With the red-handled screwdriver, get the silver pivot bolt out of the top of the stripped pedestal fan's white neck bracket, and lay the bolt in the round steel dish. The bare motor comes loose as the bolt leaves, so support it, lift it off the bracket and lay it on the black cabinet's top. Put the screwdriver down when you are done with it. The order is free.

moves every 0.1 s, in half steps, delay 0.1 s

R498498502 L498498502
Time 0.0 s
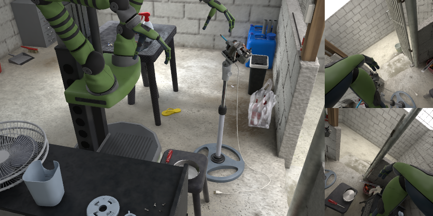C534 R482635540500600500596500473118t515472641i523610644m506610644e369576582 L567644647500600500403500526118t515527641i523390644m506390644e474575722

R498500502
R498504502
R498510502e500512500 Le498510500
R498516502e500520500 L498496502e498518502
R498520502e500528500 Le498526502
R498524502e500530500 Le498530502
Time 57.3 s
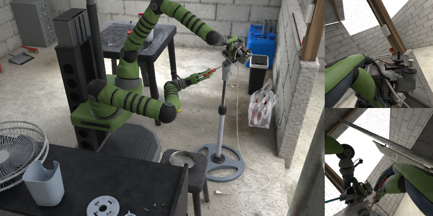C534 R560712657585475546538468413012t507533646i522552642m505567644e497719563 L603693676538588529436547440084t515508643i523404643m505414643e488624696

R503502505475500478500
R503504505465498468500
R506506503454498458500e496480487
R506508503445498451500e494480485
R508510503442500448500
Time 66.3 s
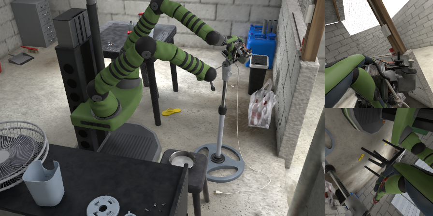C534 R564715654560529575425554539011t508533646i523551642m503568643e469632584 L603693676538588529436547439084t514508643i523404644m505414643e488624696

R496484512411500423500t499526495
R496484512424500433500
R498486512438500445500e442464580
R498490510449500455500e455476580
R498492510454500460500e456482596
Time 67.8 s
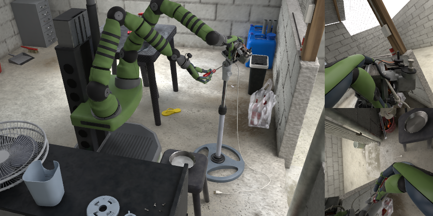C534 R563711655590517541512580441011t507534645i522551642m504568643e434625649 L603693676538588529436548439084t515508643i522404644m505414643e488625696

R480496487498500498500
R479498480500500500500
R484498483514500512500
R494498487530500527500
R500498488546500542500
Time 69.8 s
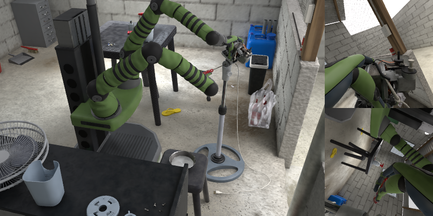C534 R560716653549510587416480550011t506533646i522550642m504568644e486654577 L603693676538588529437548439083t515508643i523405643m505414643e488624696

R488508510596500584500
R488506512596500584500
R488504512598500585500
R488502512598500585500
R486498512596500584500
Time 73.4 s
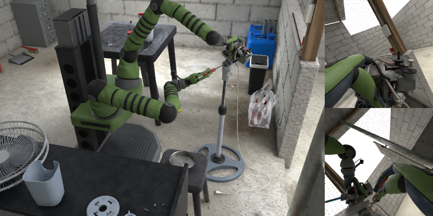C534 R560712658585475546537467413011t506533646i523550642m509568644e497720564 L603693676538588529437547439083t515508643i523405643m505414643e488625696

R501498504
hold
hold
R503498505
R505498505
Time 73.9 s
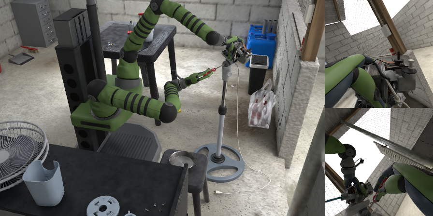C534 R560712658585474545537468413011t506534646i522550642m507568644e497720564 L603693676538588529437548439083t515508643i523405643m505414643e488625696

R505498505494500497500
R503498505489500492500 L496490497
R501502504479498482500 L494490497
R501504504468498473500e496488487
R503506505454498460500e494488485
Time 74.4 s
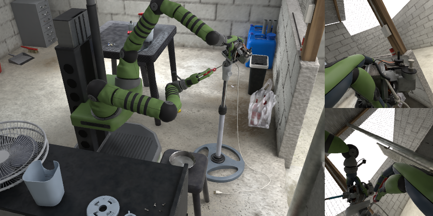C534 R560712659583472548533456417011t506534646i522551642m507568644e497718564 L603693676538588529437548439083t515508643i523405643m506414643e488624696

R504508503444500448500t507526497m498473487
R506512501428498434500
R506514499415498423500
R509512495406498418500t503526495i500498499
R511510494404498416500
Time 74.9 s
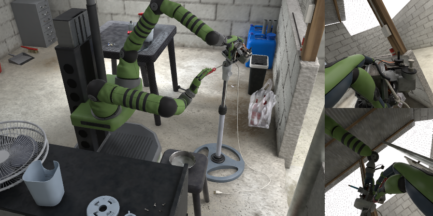C534 R560715659568466565499411454011t510534647i522552642m503567643e497705561 L603693676539588529437548439083t515508643i523405643m506414643e488624696

R513506492404498416500
R513504492404498416500
R514500490402498415500t501526496 L496490499
R514498490402498415500
R516494490402500415500
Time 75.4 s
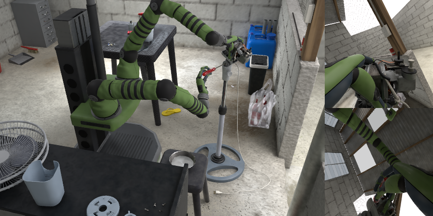C534 R561717658551480584446417513011t509534646i523551642m503568643e495687563 L603693676539588529437548439083t515508643i523406643m506414643e488624696

R513490492402500417500
R513486492402500415500t500526496i499499500e456362556
R511482494402500417500
R507480493402500415500
R505478497402500417500
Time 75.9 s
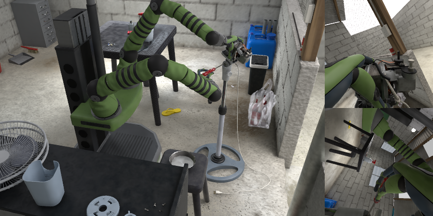C534 R564717655549514586413499550011t507533646i522551642m503568643e484652575 L603693676538588529437548439083t515508643i523406643m505414643e488624696

R502478498402500415500
R500478502402502417500
R497478506402502415500
R497480508406502418500
R495482507415500427500
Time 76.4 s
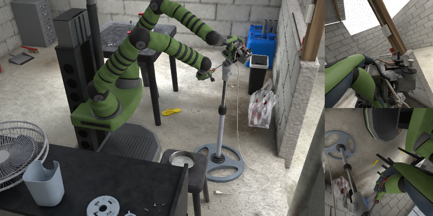C534 R565714654567533567440577521011t506533646i522551642m503568643e463627590 L603693676538588529437548439083t515508643i523406643m505414643e488624696

R494484509427500437500
R494486509434502445500
R494490509441502450500
R494492509447502453500
R494494509452502456500
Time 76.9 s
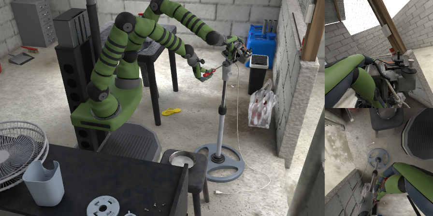C534 R565712655579531553475595481011t506533646i522551642m504568643e451619606 L603693676538588529437548439083t515508643i523406643m505414643e488624696

R494494509454502458500
R494494509454502458500
R494494509454502458500
R495494507459502463500
R495494507467504468500e459548625
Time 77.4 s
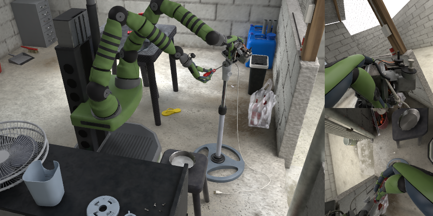C534 R564711656588520543507584447011t506533646i522551642m504568643e436622642 L603693676538588529437547439083t515508643i523406643m505414643e488624696

R492496499477504478500e473532577 L496490497
R485496490e482514534
R481498483e489500504
R477498480e490490488
R483498483513500510500e505476454
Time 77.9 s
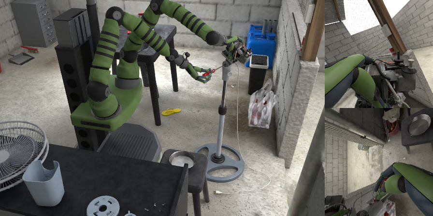C534 R561710654590516540514578439011t506534646i522551642m504568643e431624649 L603693676538588529437547439083t515508643i523406643m505414643e488625696

R492498487526500525500
R502498488544500540500t501526496m502473487
R504500488555500549500
R506498489560500554500e566476328
R504498488564500557500e566494345
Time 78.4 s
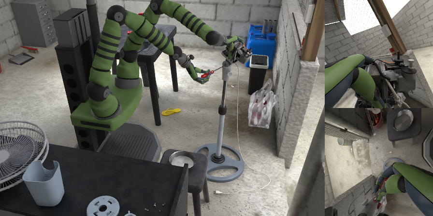C534 R561712652584527546489593466010t503534646i522550642m507568644e440616623 L603693676538588529437548439083t515508643i523406643m505414643e488624696

R506498491566498557500t506525497i500501500m498473487
R504502490569498560500
R505504493576498567500
R505508493585498575500
R505510495592498580500
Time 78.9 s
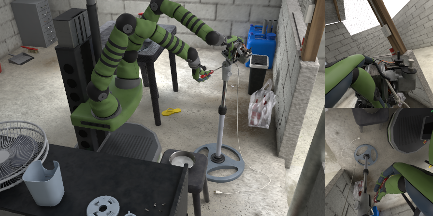C534 R561714651569535563445582515011t504534646i522550642m506568644e456622599 L603693676538588529437548439083t515508643i523406643m505414643e488624696

R503514496596498582500t506526497
R500514498598498583500
R498516500598498583500
R496514501598500583500
R493514505598500583500
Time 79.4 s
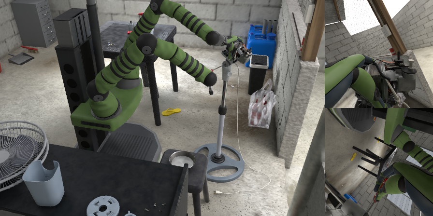C534 R561716652552523582415518549011t505534647i522550642m506568644e475638587 L603693676538588529437548439083t515508643i523406643m505414643e488624696

R491512509598500583500
R488512510598500583500
R488510510598500583500
R486506512596500582500
R486502514596500582500
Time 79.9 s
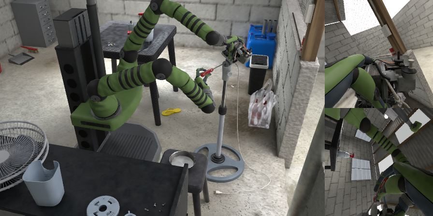C534 R559717654548488587436427526011t506534647i522550642m506568643e493669573 L603693676538588529437548439083t515508643i523406643m505414643e488624696

R486498514596500584500t506526496
R486496514596502584500
R488492512596502584500
R488490512596502584500
R488486510594500582500
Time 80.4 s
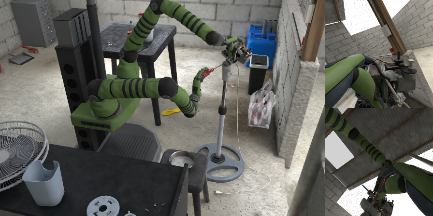C534 R557715656565467569494408461011t507533647i522551642m506568643e498690567 L603693676538588529437548439083t515508643i523406643m505414643e488624696

R491484509594500582500
R493482505590500581500
R493484503578500571500e495598481
R494486501562500555500e491606480 Lt501466501i499514501m501519494
R498490502537502532500e490594484
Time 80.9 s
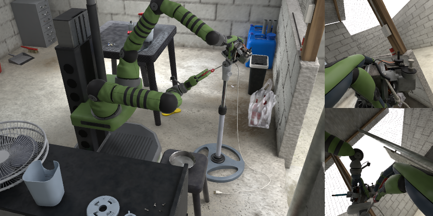C534 R557712656583473548535458416011t507533647i522551642m506568643e497710563 L603693676538588529437548439083t515508643i523406643m506414643e488624696

R501494504e493568495
R503496505504500503500e496532499
R503498505
hold
hold
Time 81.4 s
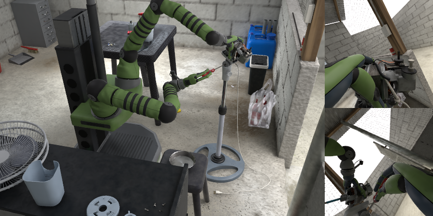C534 R558711657585475546537467413011t507533647i522551642m506568643e497719562 L603693676538588529437547439083t514508643i523406643m506414643e488624696

hold
R500498500496496501500
R502496500493494503500 Lt503467502
R502496500493494503500
R502496502
hold
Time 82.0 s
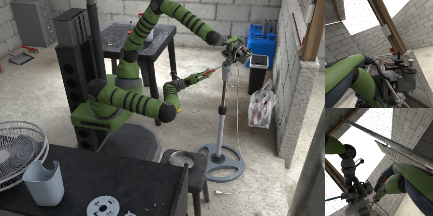C534 R559711657584477549540465415011t507533647i522551642m506568643e496717560 L603693676538588529437547439083t514508643i523406643m506414643e488624696

R500498502
hold
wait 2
R500498500
hold
R502498502
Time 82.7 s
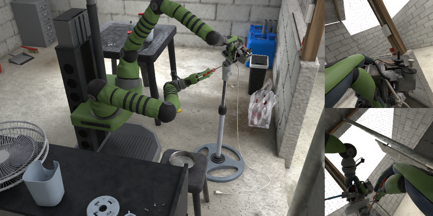C534 R559712657584478549540465415011t507533647i522551642m506568643e496717561 L603693676538588529437547439083t514508643i523406643m506414643e488624696

R503498505
R503498505
R503498505
hold
hold
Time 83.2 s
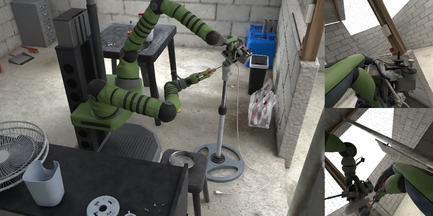C534 R560712658584478549540465415011t507533647i522551642m506568643e496717562 L603693676538588529437547439083t514508643i523406643m506414643e488624696

hold
R501498504
R505498507
R505498507496498497500
R503498505491498492500
R501502504479500482500 Lt504466502m499519495
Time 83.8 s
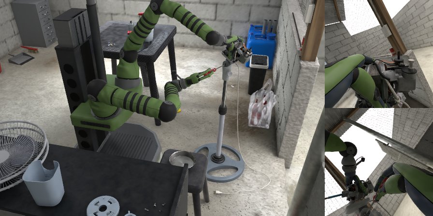C534 R560712659584477550540463416011t507534647i522551642m506568643e497716562 L603693676538588529437548439083t514508643i523406643m507414643e488624696

R501504504468500471500
R504506503454500458500
R504508503444498448500
R506510501427498436500
R506512499415498425500
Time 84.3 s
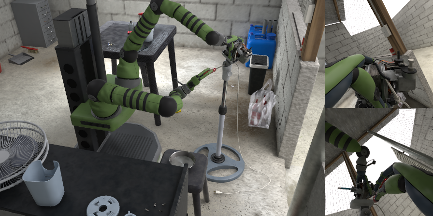C534 R560713659576471559522427435011t507534647i522551642m506568643e497706562 L603693676538588529436548439083t515508643i523406643m506414643e488624696

R509510495406500418500
R511510494404500416500
R513506492405498414500
R514504490405498414500
R514500490402498415500
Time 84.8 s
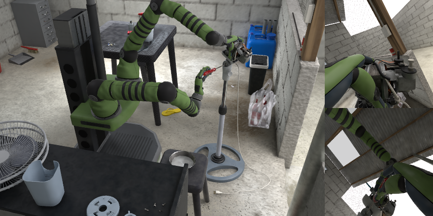C534 R561716658558477578465406498011t508534647i522551642m506568643e496686565 L603693676538588529436548440083t515508643i523406643m506414643e488624696

R514496490402500415500
R514492490402500415500
R514490490404500416500
R513486492404500416500
R511482494402500415500
